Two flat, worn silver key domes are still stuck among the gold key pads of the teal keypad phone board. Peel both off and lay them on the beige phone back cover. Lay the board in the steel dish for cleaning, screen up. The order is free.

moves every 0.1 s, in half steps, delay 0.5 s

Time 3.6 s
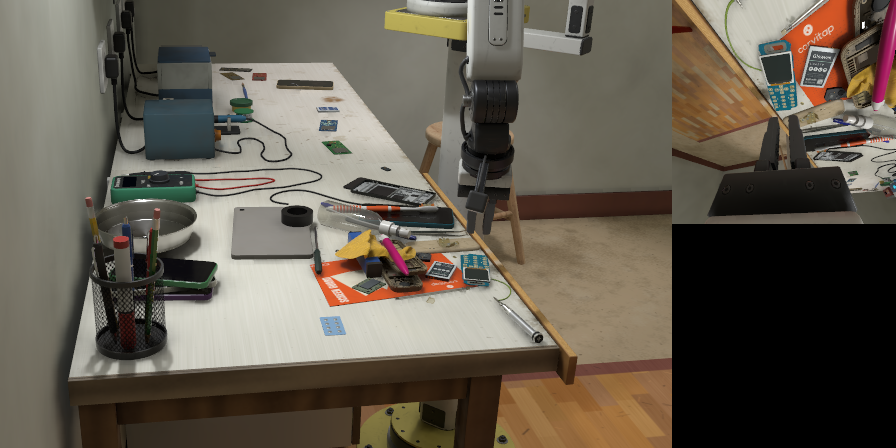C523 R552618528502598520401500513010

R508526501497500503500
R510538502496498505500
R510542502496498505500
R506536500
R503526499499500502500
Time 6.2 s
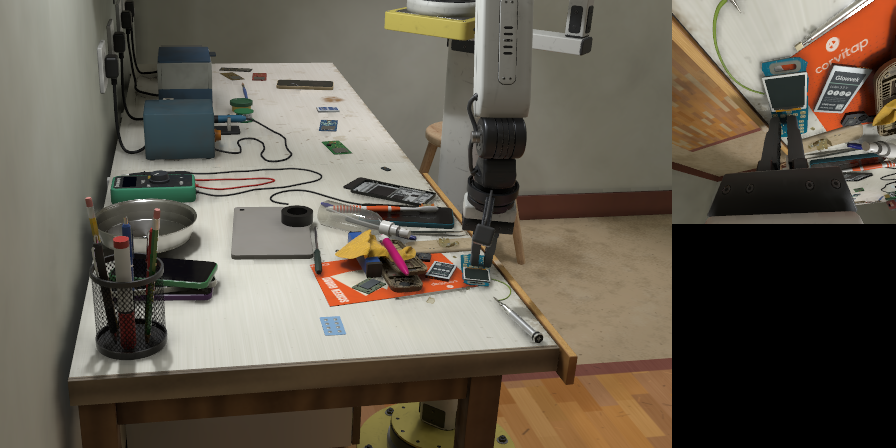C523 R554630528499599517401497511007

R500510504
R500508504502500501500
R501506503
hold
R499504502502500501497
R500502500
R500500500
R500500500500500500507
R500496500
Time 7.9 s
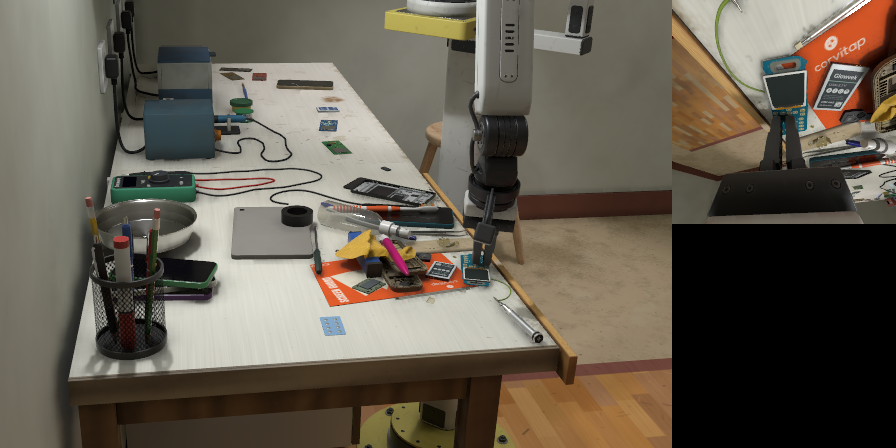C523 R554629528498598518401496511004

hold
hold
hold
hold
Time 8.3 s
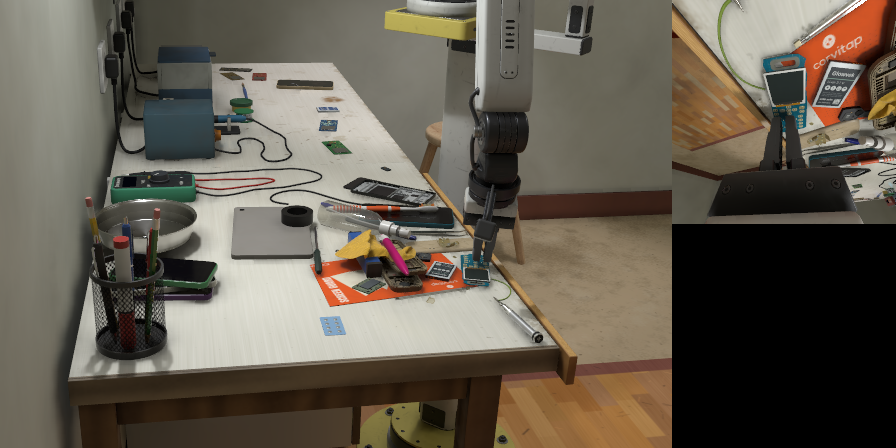C523 R554628528498598518401496511004

hold
R500506500499500502507
R500510500
hold
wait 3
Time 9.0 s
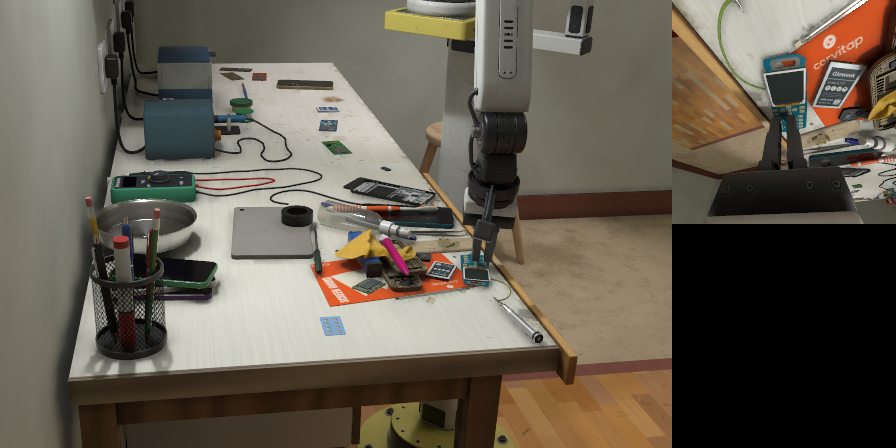C523 R554628528499598518401497511006

hold
R499502497
R499504497
R500506500
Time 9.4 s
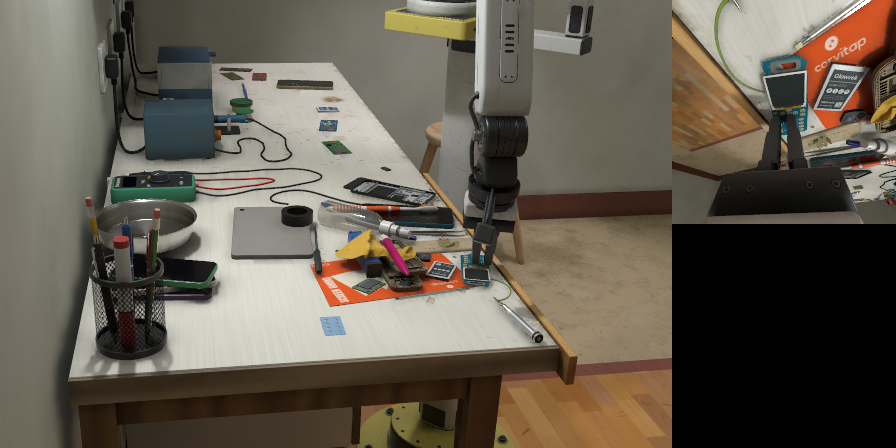C523 R554629528498598518401496511013

R501506503
R501508503
R500512504
hold
hold
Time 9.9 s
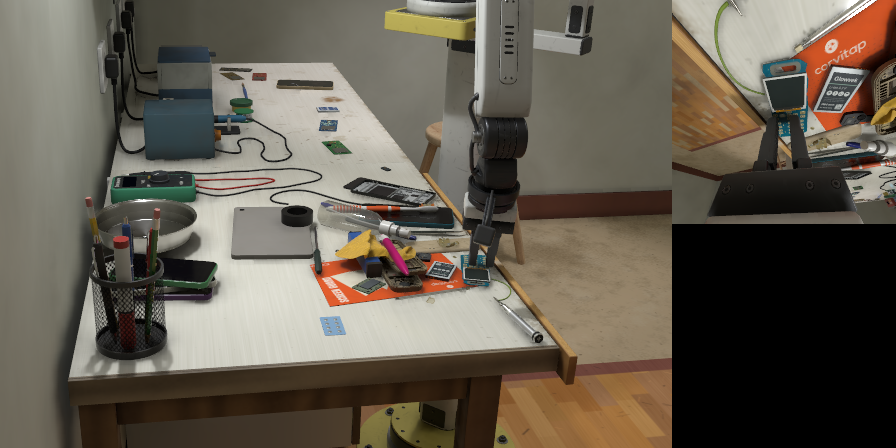C523 R554630527498598518401496511013

R500512504503500499497
hold
hold
hold
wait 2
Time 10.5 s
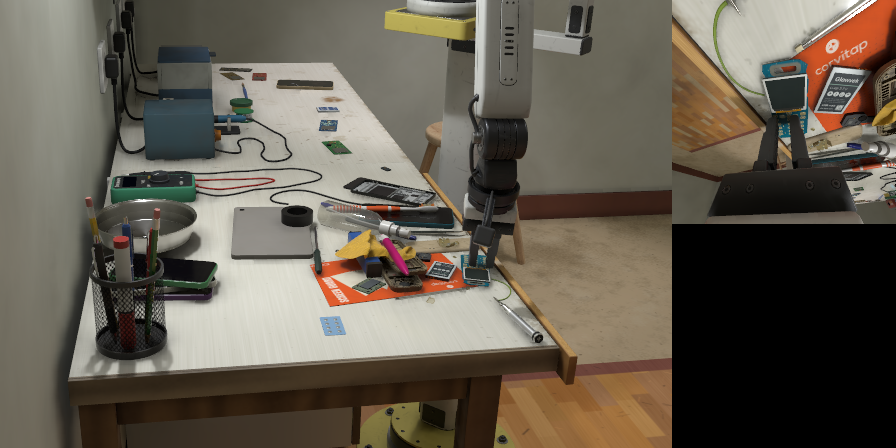C523 R554630528498598517401496511013

R500512504500500500496
hold
hold
hold
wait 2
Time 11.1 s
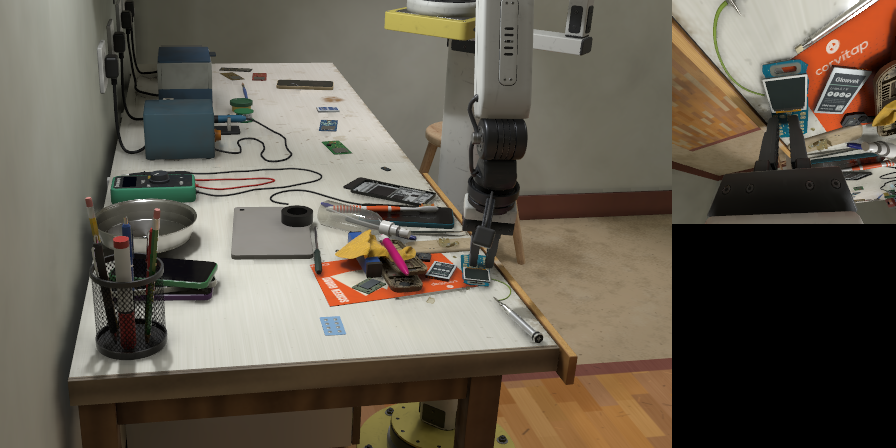C523 R554630528498598518401496511011

R500510504
hold
R500508504
R499506502
R499504502
R499502502
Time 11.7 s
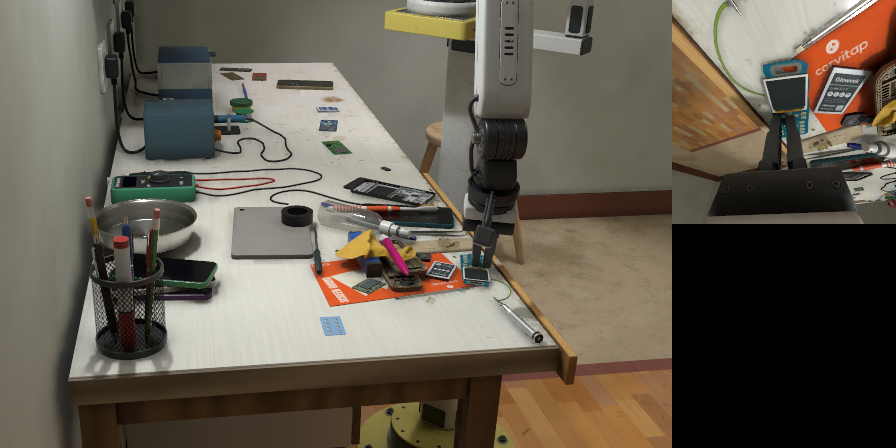C523 R554630527498598517401496511006

R500502500
R500500500
R500498500
R500496500
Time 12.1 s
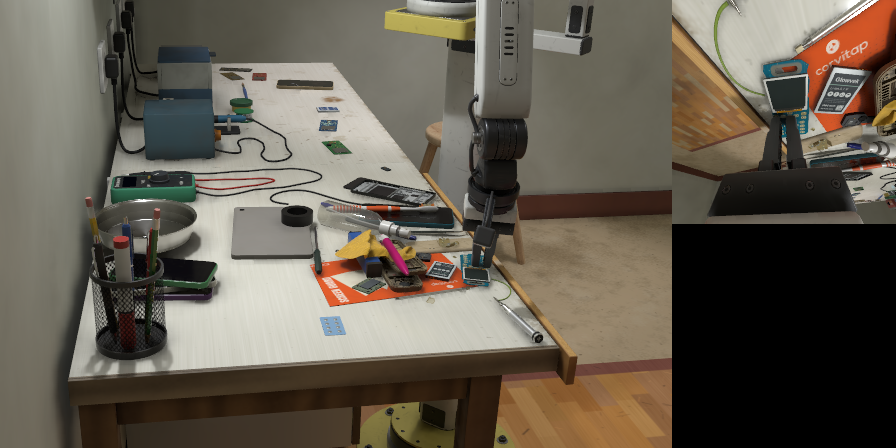C523 R554630527498598518401496511005

R500494500
R500492500
R500492500
R500494500
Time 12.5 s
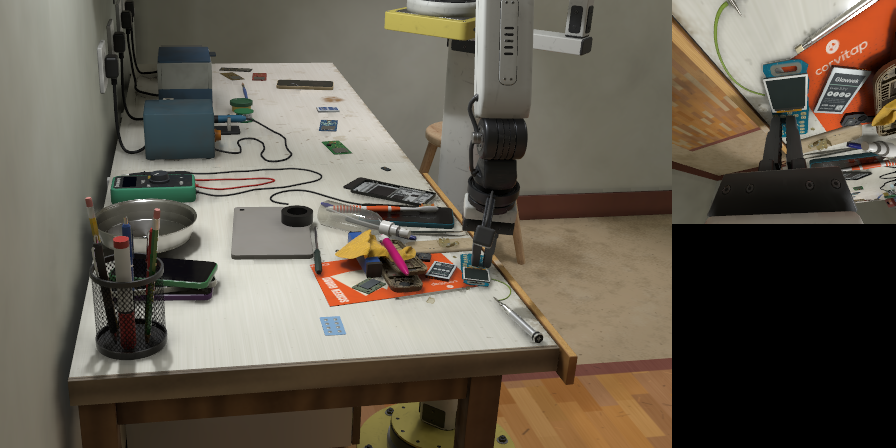C523 R554630527498598518401496511005

R500496500
hold
hold
hold
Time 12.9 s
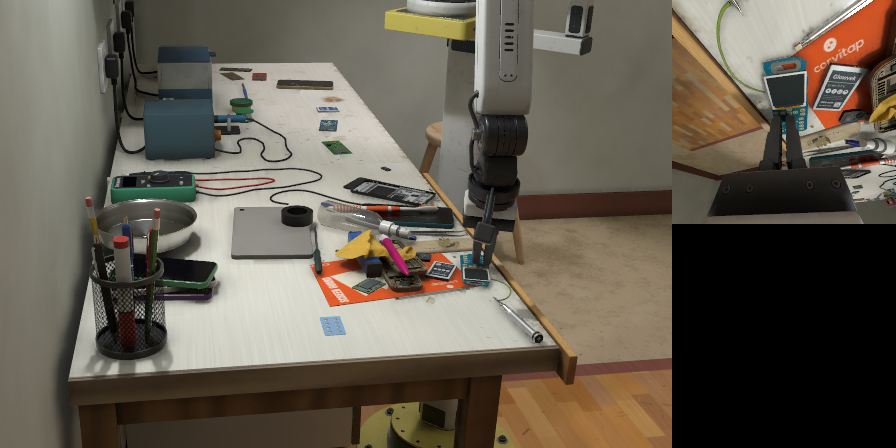C523 R554629527498598518401496511005

R502504501500500500506
R502508501
R500508500
hold
hold
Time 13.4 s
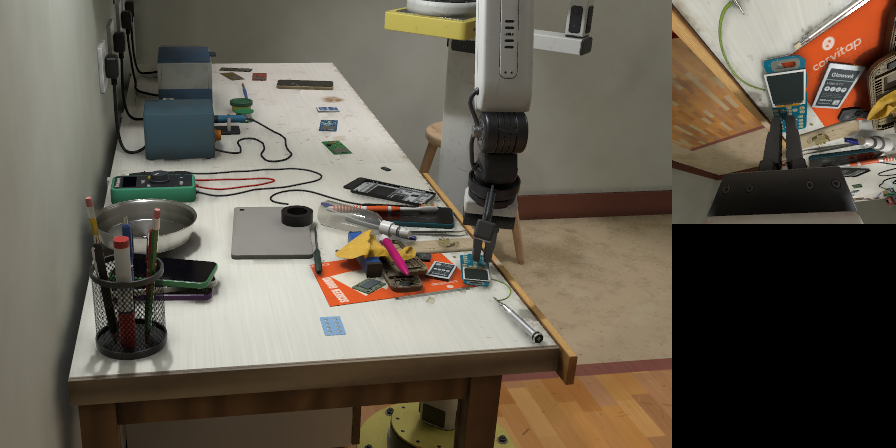C523 R554628527498598518401496511005

hold
hold
hold
hold
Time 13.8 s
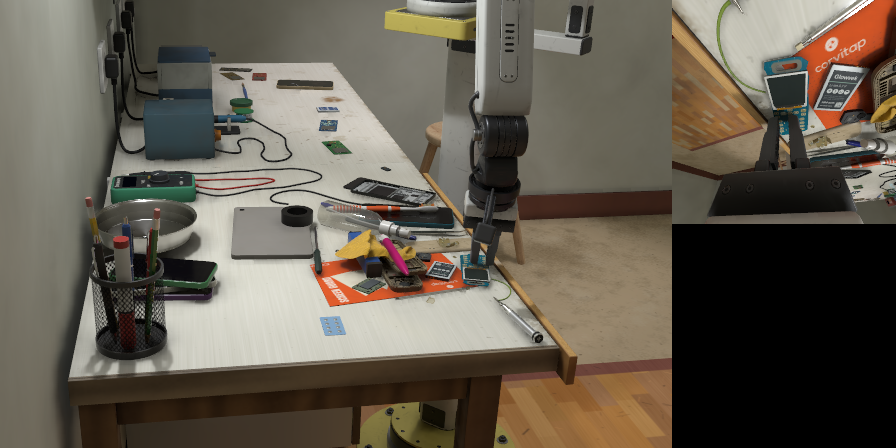C523 R554629528498598518401496511011

R501502503
R501504503
R499506502
R500506500
R499508502
R500512504
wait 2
R501512503
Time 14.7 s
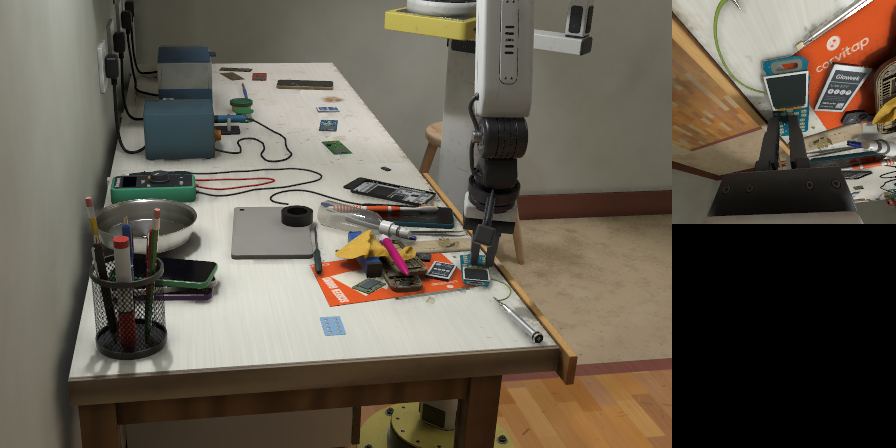C523 R554630528498598518401496511011

R499512502502500501497
hold
hold
hold
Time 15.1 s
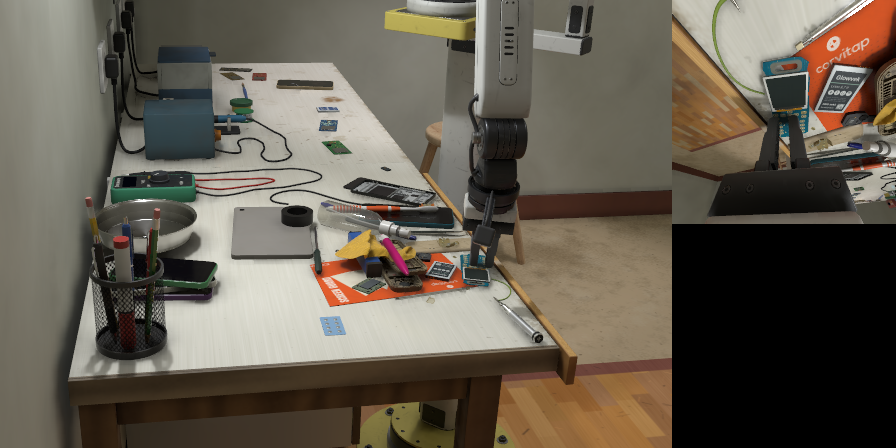C523 R554630528498598517401496511011

hold
hold
R501510503
hold
R500508500
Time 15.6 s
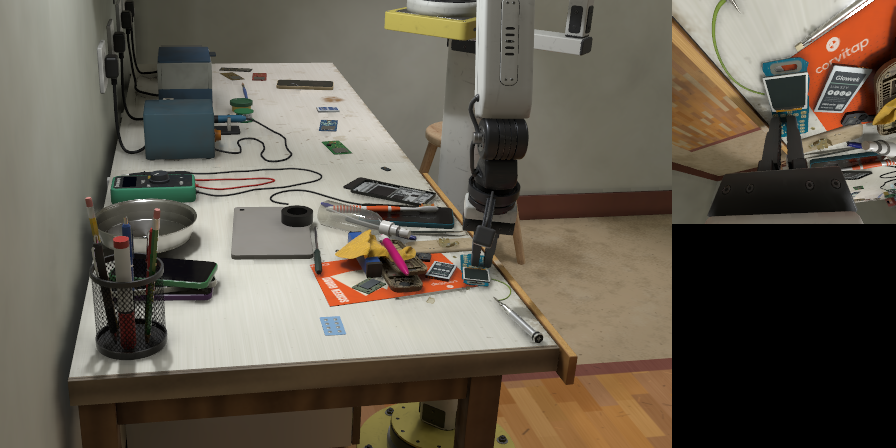C523 R554630528498598518401496511006

R500506500
R500504500
R502502501
R500500500
R500498500
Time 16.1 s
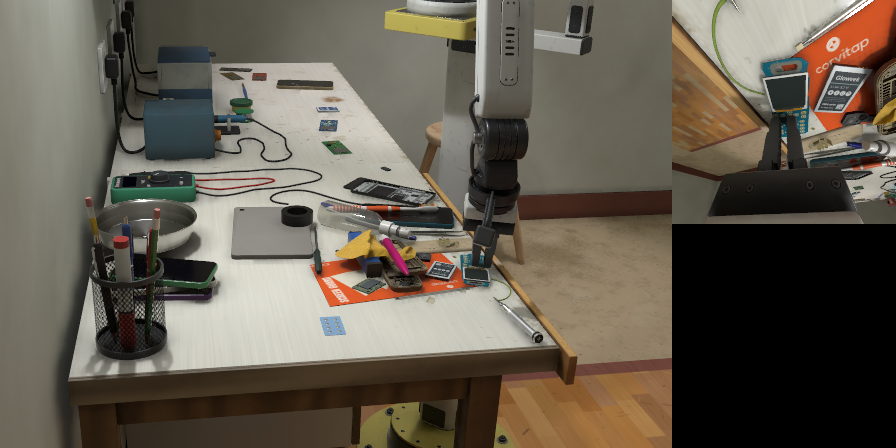C523 R554630528498598518401496512006

hold
R500496500
R500494500
R501492498
R500492500
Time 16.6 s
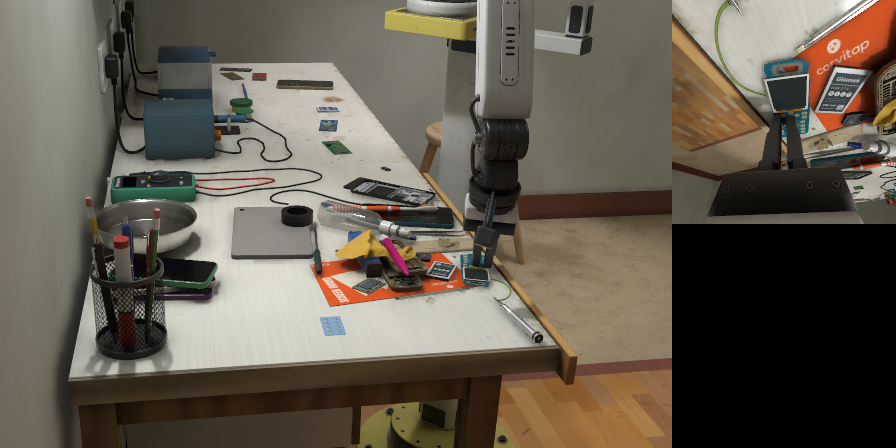C523 R554630528498598518401496511006

R500494500
R500496500
hold
hold
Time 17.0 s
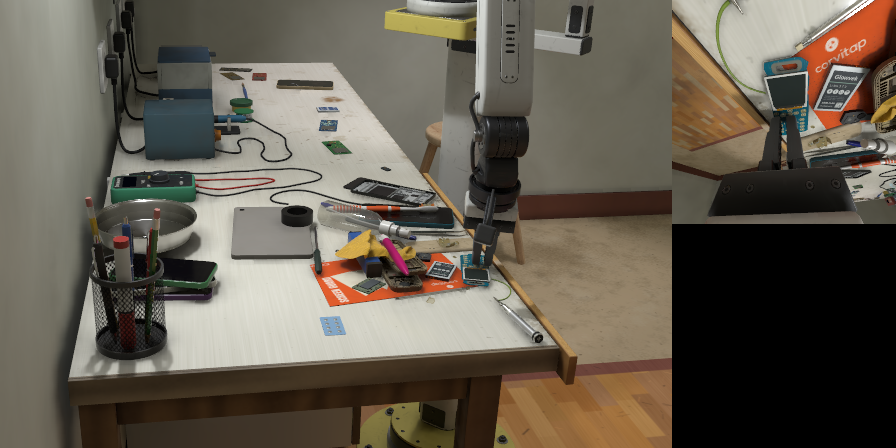C523 R554629528498598518401496511006

hold
R491492507
R479486515
R460486531499500497500
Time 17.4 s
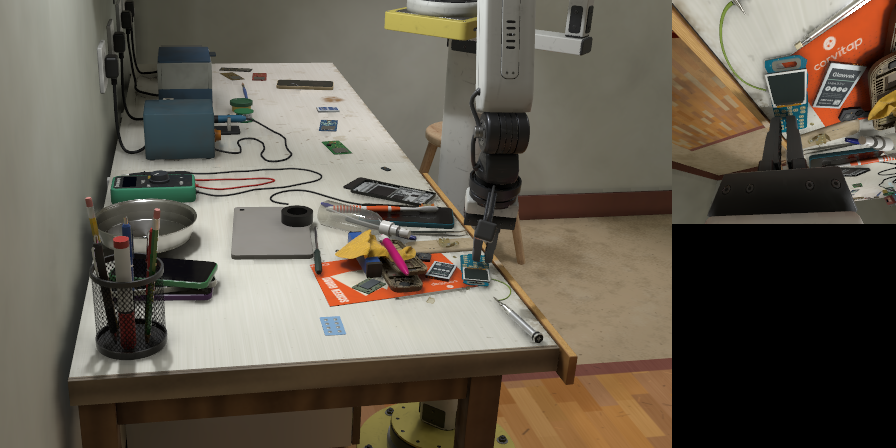C523 R555628527498598518401496511006

R441490545
R431494554501500498500
R432500553
R450512538
R471524523500500500500
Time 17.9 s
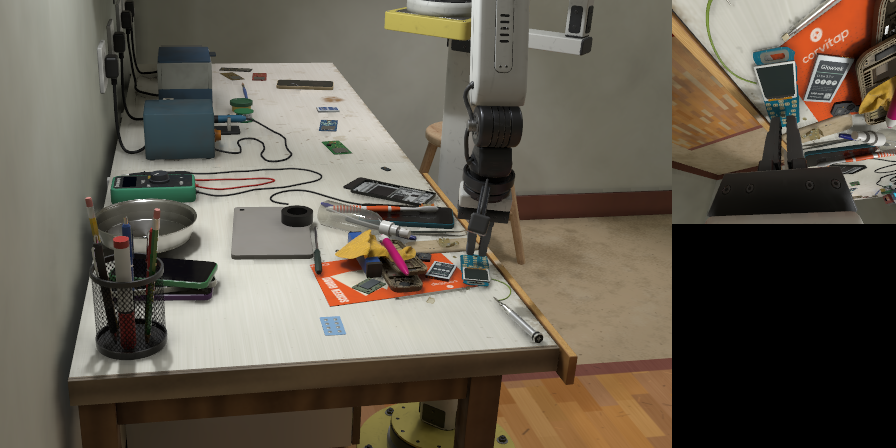C523 R551626530498598518401496511006

R489524511
R497514501
R501506498
hold
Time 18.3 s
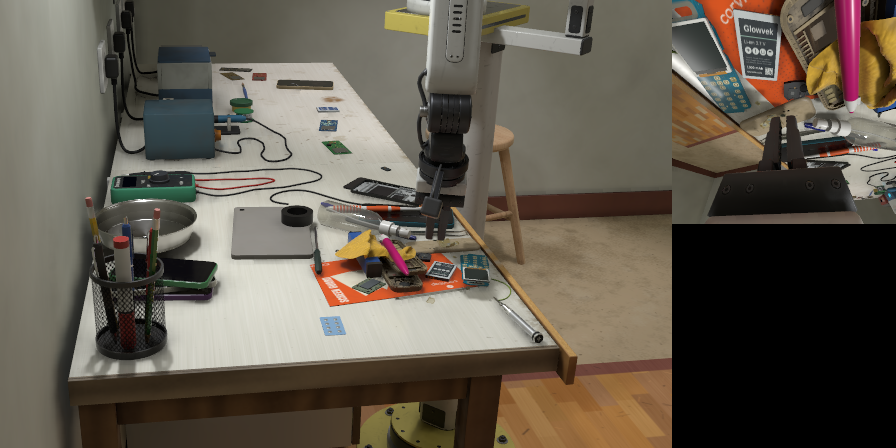C523 R538625541500598518401498511006

R500500500
hold
R500500500500500500509
hold
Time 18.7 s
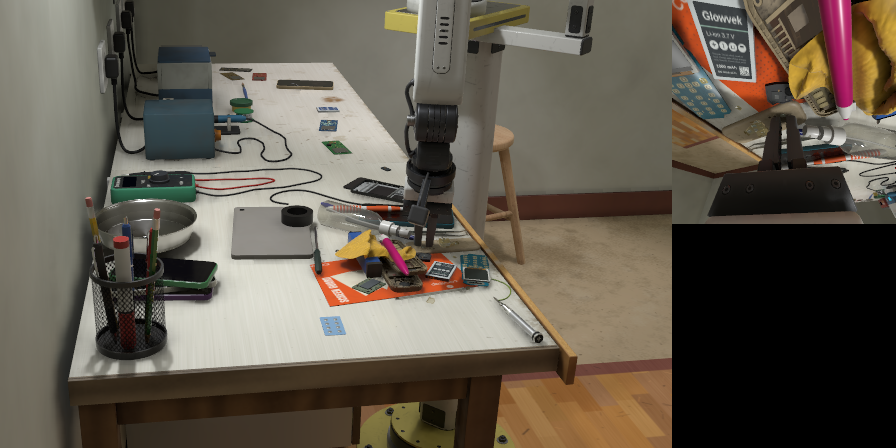C523 R535630542500598518401498511006

hold
hold
hold
hold
R503484499499502497500
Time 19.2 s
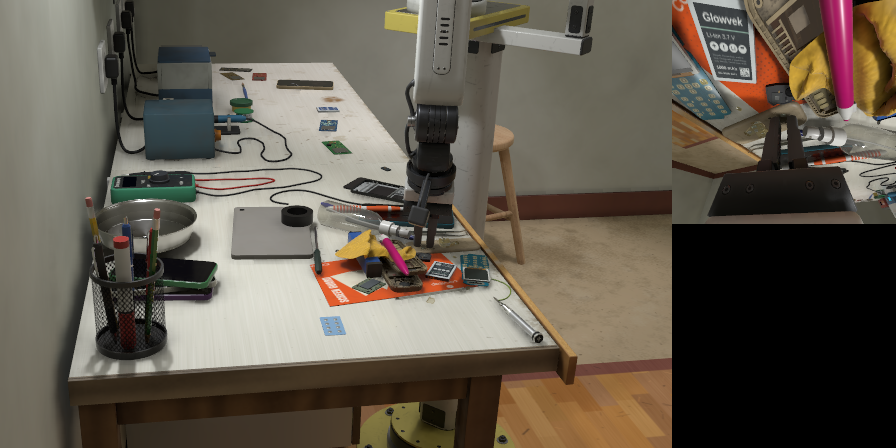C523 R535630542500598518401498511015

R508472490500504496500
R531478465500506494500
R555492442499506491493
R561502438500506489500
R551508447499506491500
R530516469498504495505
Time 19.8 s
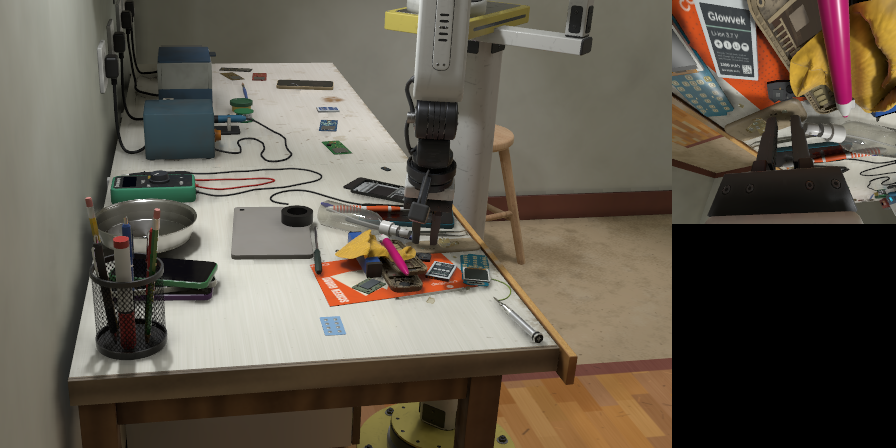C523 R536627542501598517401499512015

R511520487499502497500
R503514497
hold
hold
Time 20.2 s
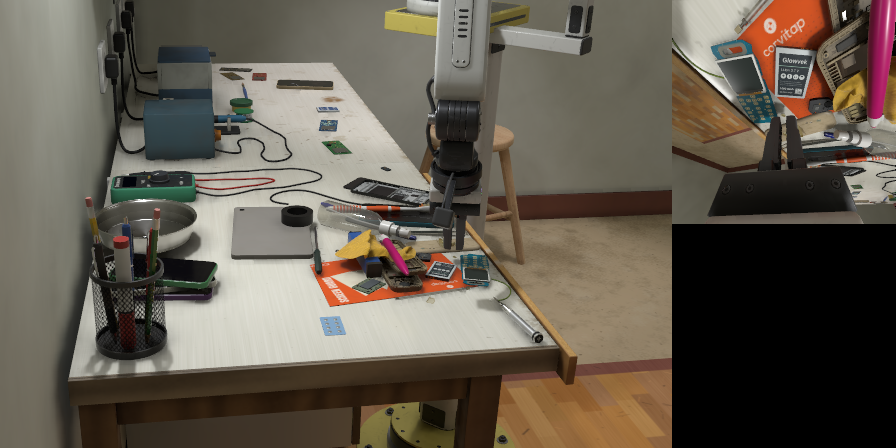C523 R546626531508598517402505517005

hold
hold
R498500499500500500497
hold
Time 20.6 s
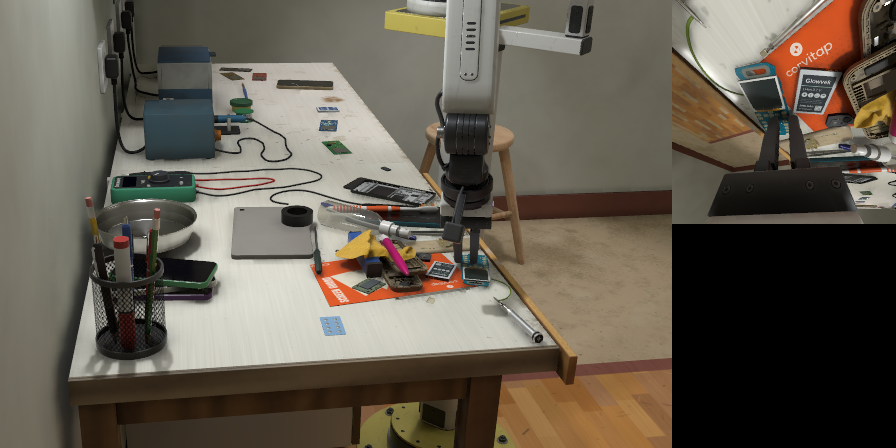C523 R549629528510598517402507518010

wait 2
R502500501500500500506
hold
R500500500
hold
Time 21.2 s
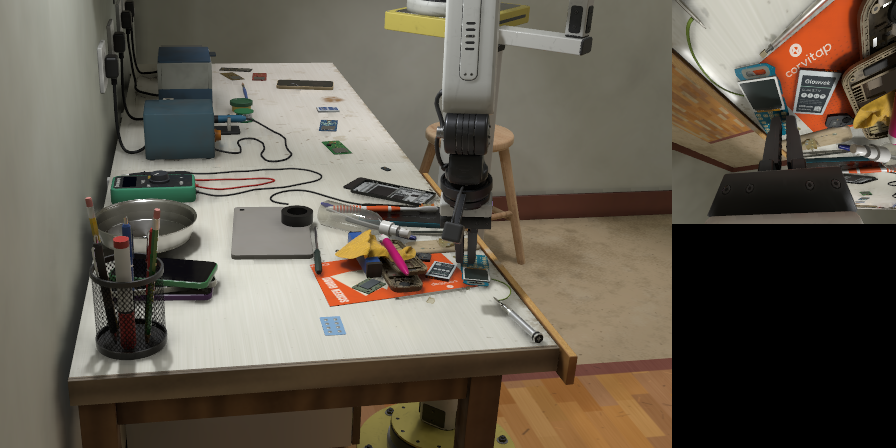C523 R549629528510598517402507518005

hold
hold
R500500500500500500503
hold
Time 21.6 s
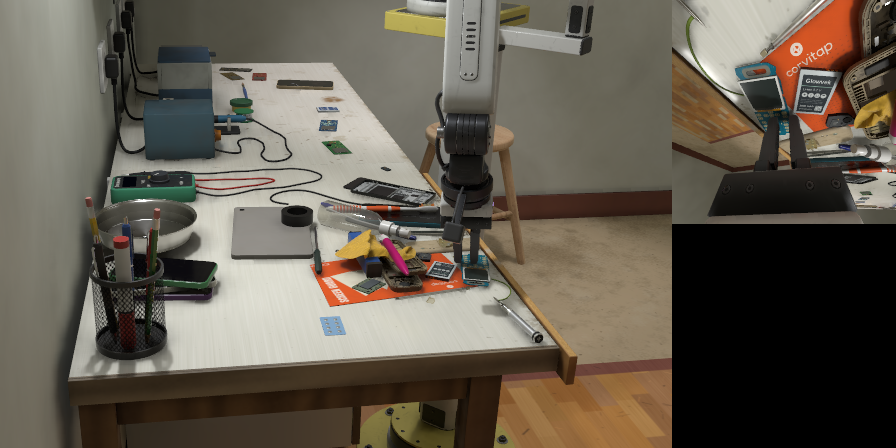C523 R549629528510598517402507518011

R500500500500500500496
hold
hold
hold
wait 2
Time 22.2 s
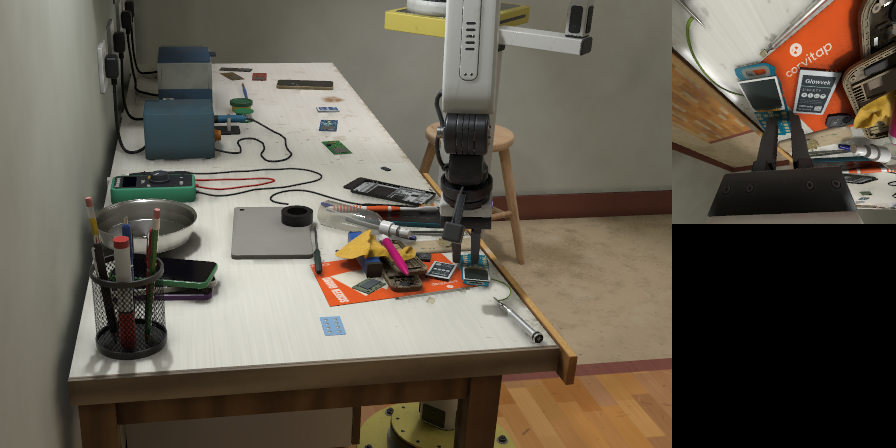C523 R549629528510598517402507518014

R500504500
R499506502
R499506502
R499508502
R499510502
R500512504
hold
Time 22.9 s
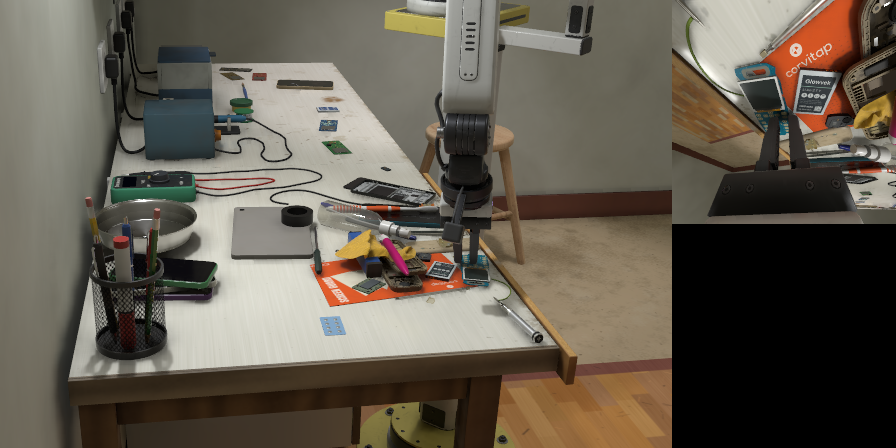C523 R549629528510598517402507518010

R500512504
hold
hold
R499506502
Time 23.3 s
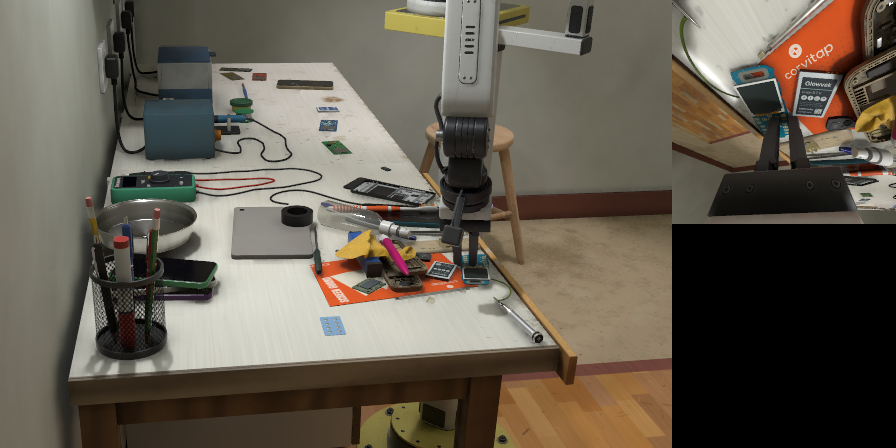C523 R549630528510598516402507518010

R500502500
R500498500
R501494498
hold
R500498500
hold
R500500500500500500497
hold
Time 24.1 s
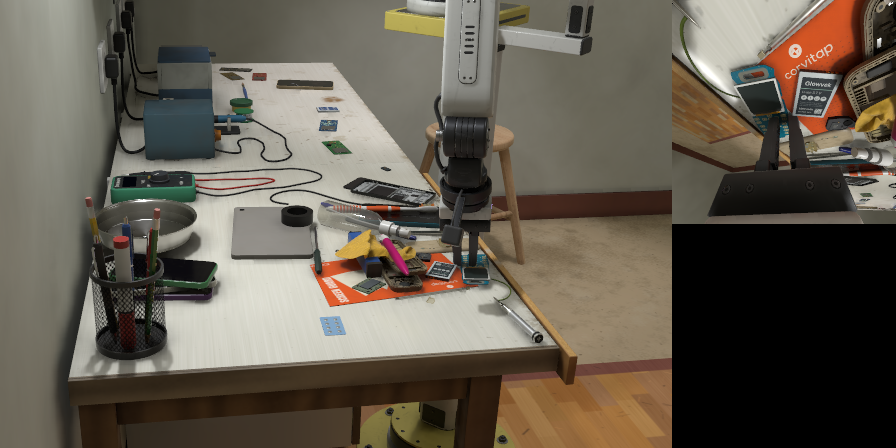C523 R549630528510598516402507518010

hold
hold
R500500500500500500506
hold
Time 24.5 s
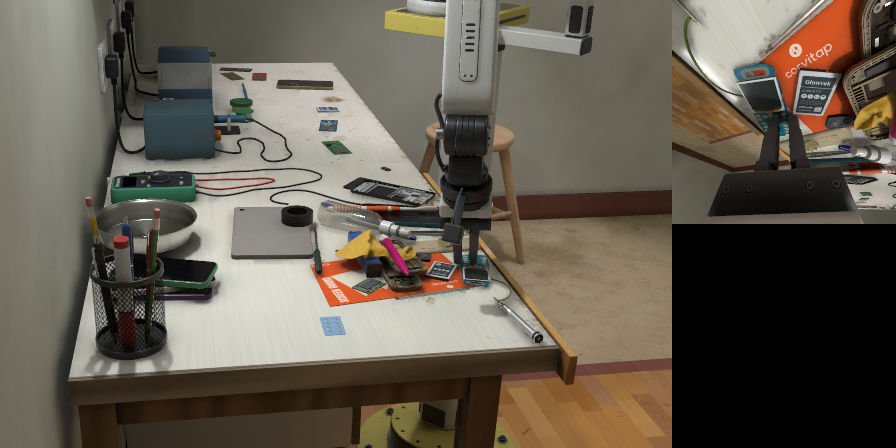C523 R549629528510598517402507518010

hold
hold
hold
hold
R500502500
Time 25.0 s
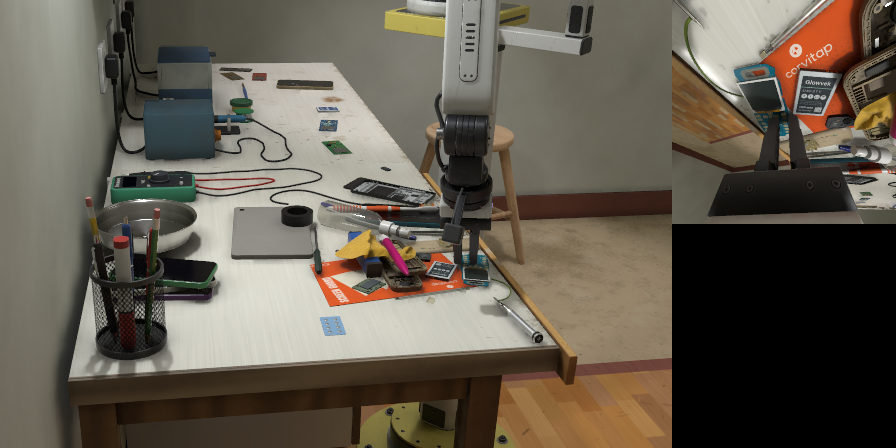C523 R549629528510598517402507518010

hold
R499504502
R499508502
R499510504
R500512504
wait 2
R500512504502500501497
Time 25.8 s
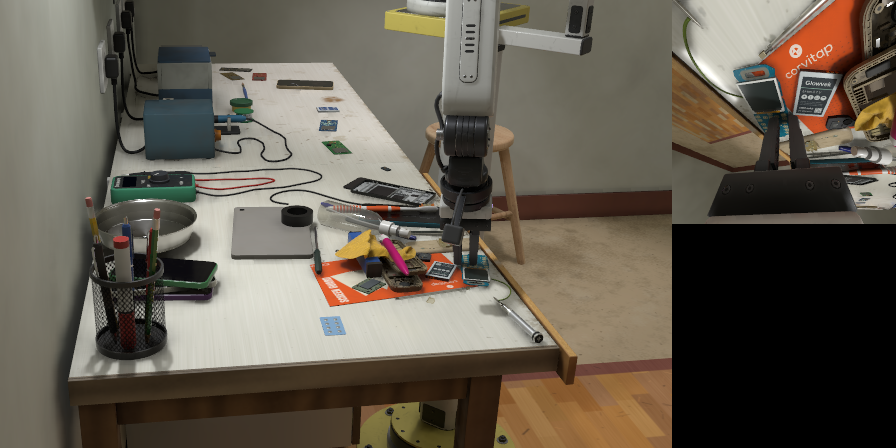C523 R549630528510598517402507518010

hold
hold
hold
hold
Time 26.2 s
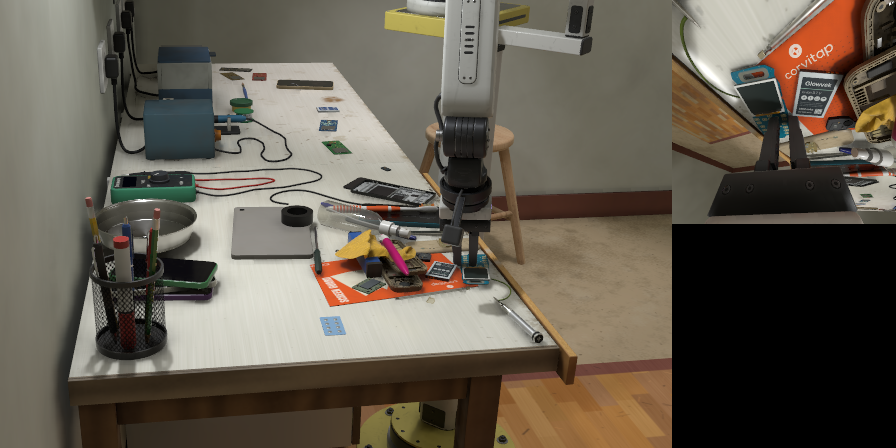C523 R549630528510598516402507518010

hold
hold
R500510504
hold
R501508503
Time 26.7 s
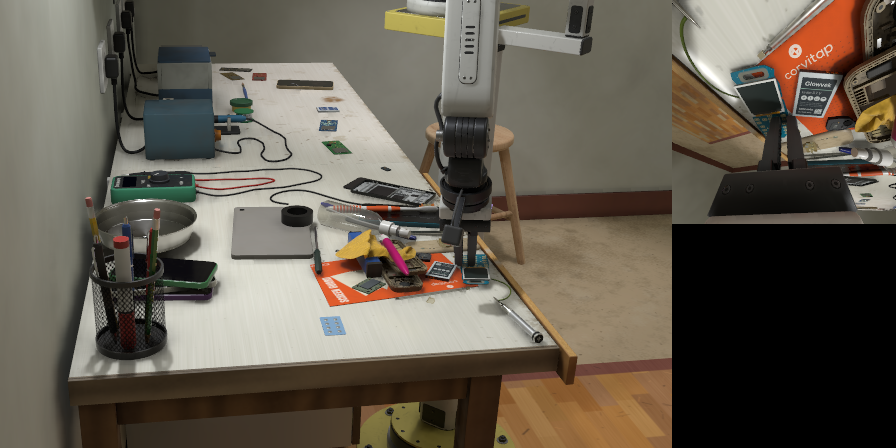C523 R549630528510598516402507518006

R499506502
R499504502
R500502500
hold
R501500498
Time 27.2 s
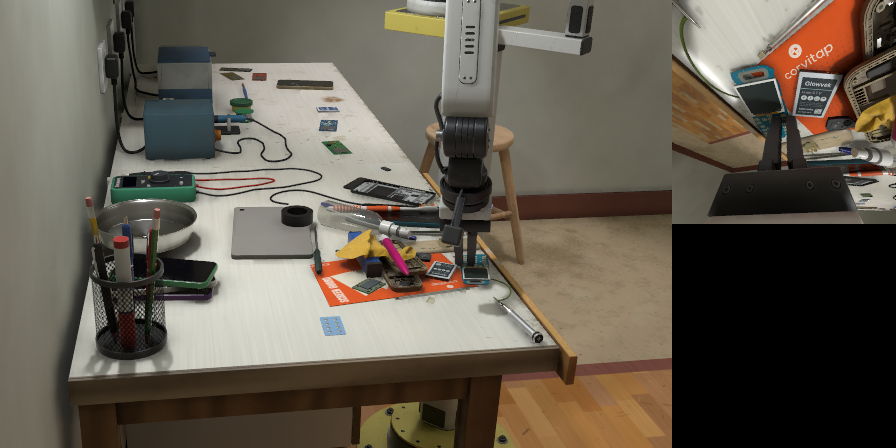C523 R549630528510598516402507518006

R500498500
R500496500
R500494500
R500492500
R500492500
R500494500
hold
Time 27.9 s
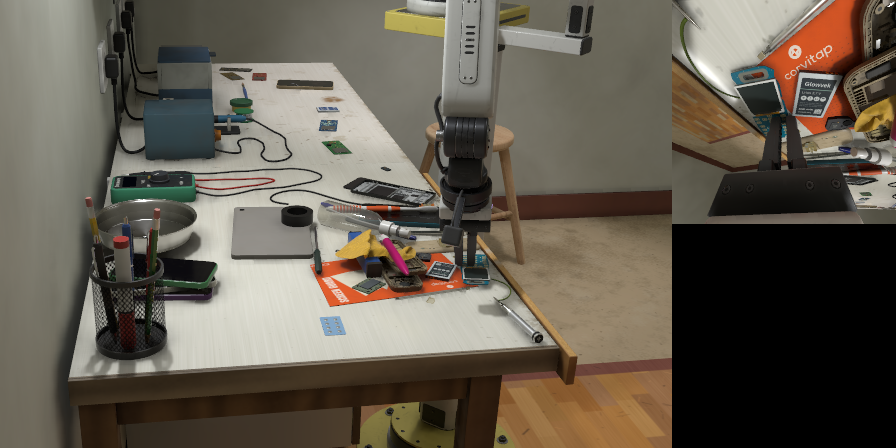C523 R549630528510598517402507518006

hold
hold
R495492507
R487484516499498502500
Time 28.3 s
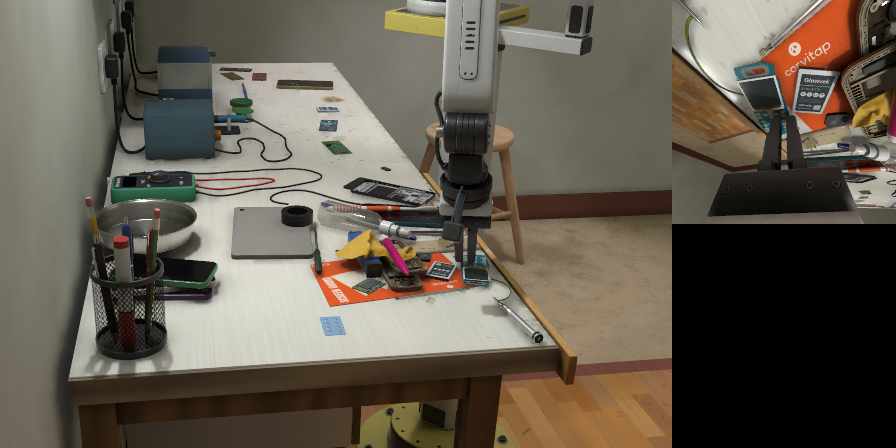C523 R549629528510598517402507518006

R473484535500496506500
R460490553501494509500
R453496563503492510500
R454500561503492510500
R469512541
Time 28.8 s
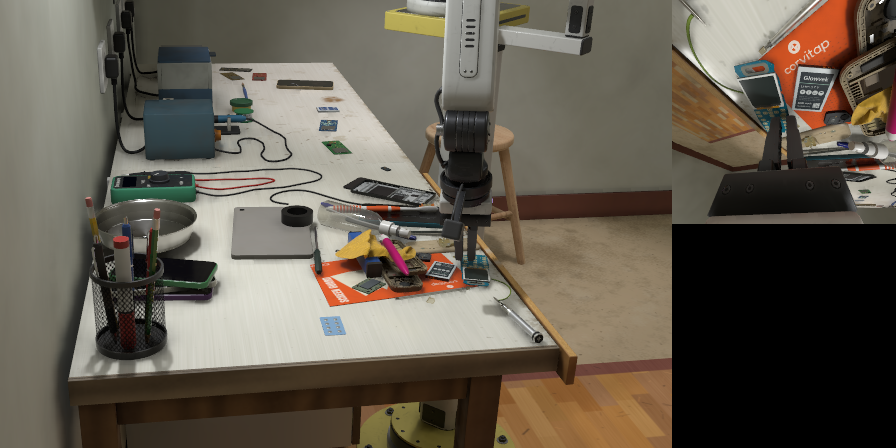C523 R548628529510598517402507518006

R484524519
R495524507
R499514502
R500506500
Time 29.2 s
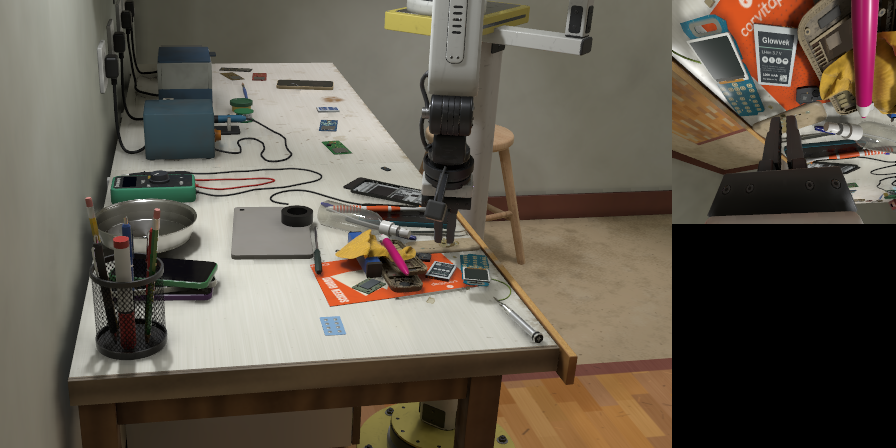C523 R541625539504598518401501514006

hold
R500500500
hold
R500500500500500500509
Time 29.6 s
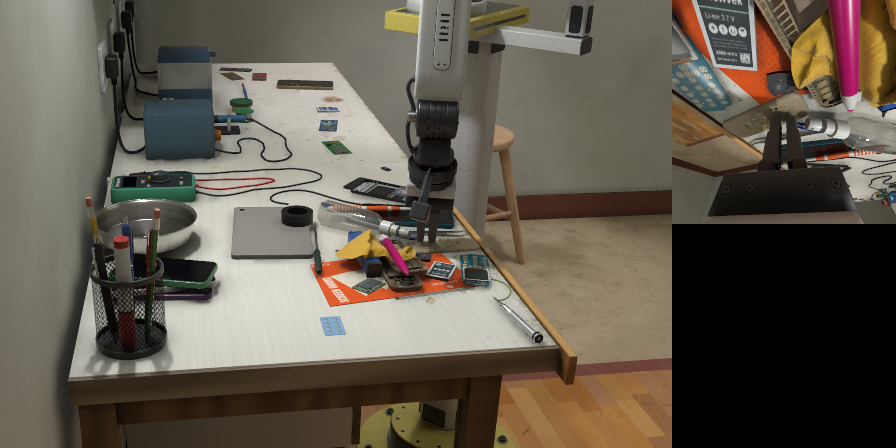C523 R536629544501598518401499512006

hold
hold
hold
hold
hold
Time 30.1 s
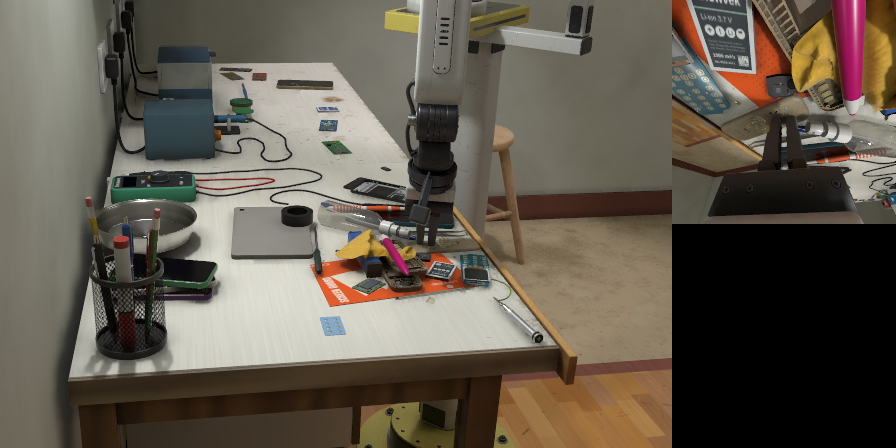C523 R536630545501598518401499512006

R500486500497500501500
R502472494495500502500
R516468472491500501500
R528472446489500500529
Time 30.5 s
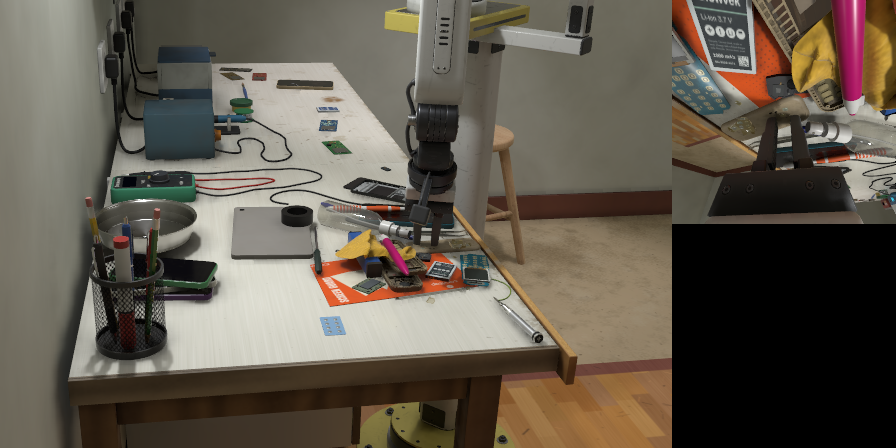C523 R536630544501598518401499512015

R538490427487500501500
R543508418486500503500
R546516417487500501500
R542514420487498501500
R532512440489500500500
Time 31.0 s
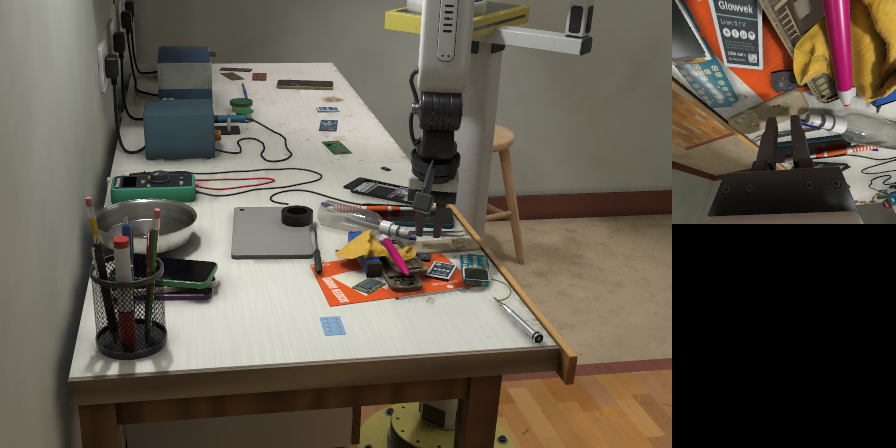C523 R538625542500599515401498512015

R521508463493500502500
R509504482
hold
hold
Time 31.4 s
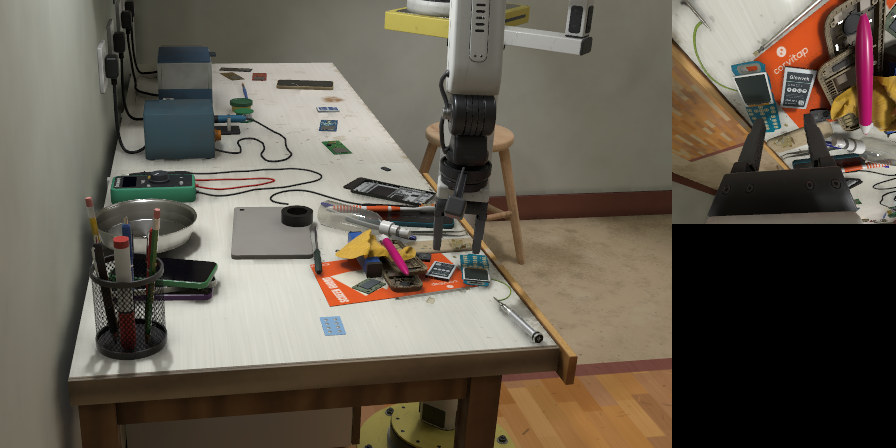C523 R546625525499600505401498512044

hold
hold
R500508500
R500516500
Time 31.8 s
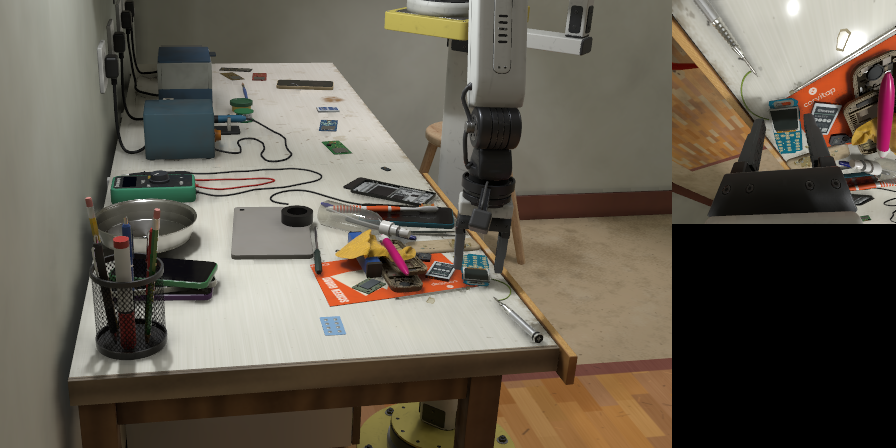C523 R551627516498600500401498512044

R500518500
R500516500
R500510500
hold
hold
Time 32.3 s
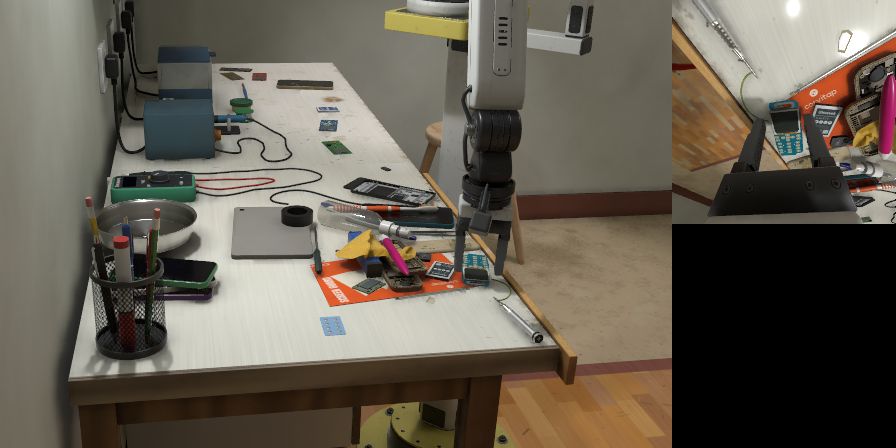C523 R551628516498600499401498512044

R500502500500500500496
hold
R500500500500500500496
hold
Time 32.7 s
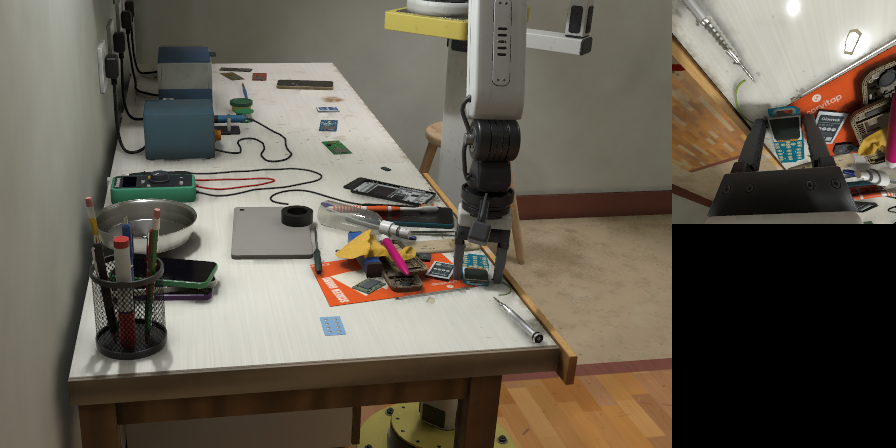C523 R551631516498600499401498512044

R498502499500500500496
hold
R500500500500500500496
hold
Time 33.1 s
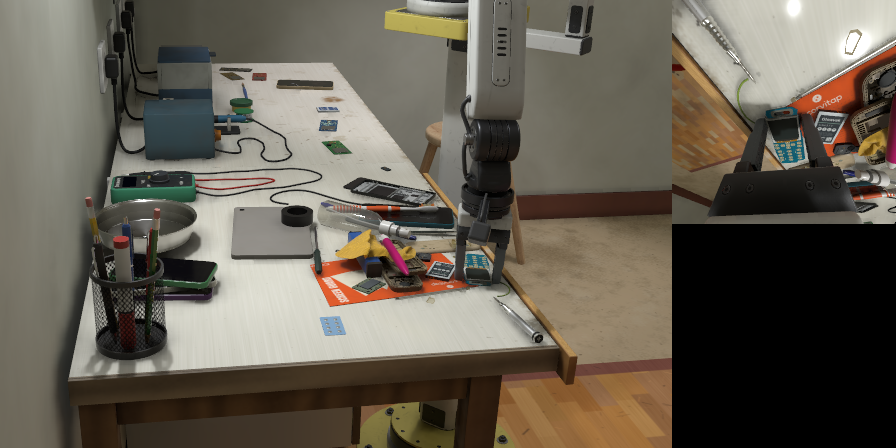C523 R551631516498600499401498512038

R500500500500500500505
hold
hold
R500488500
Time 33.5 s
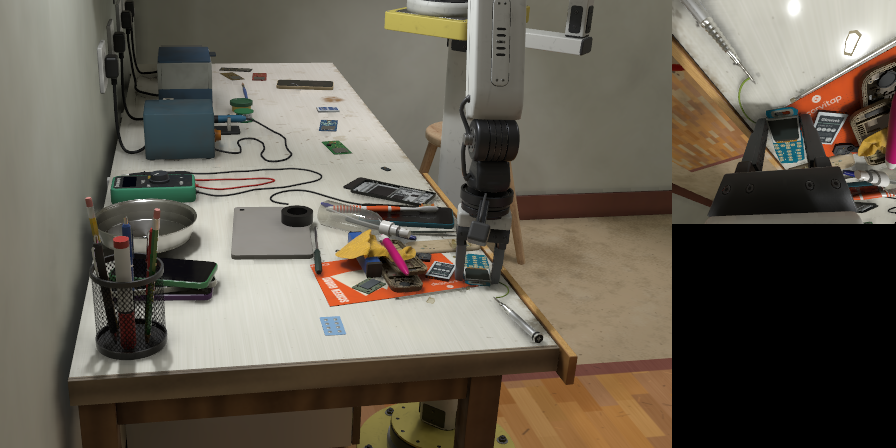C523 R551631516498600499401498512038

R500472500
R497448501
R490430503
R468424505
R443432508
R420460511
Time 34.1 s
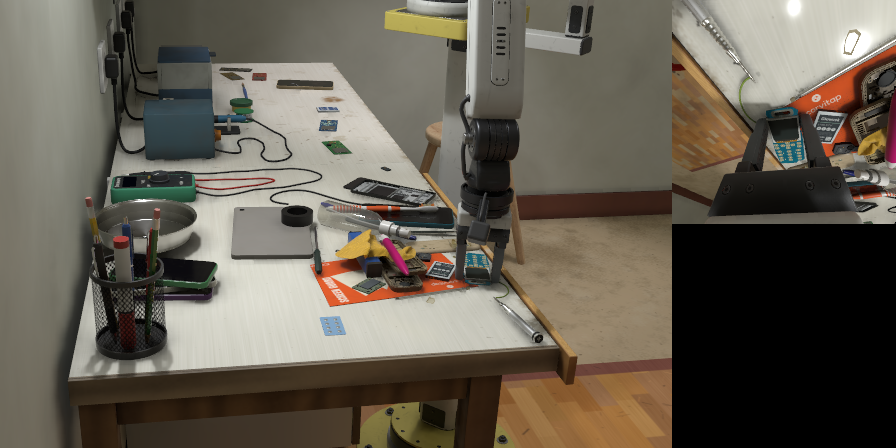C523 R551630516498600499401498512037

R404486514
R397498515
R397500515501500498500
R397500515
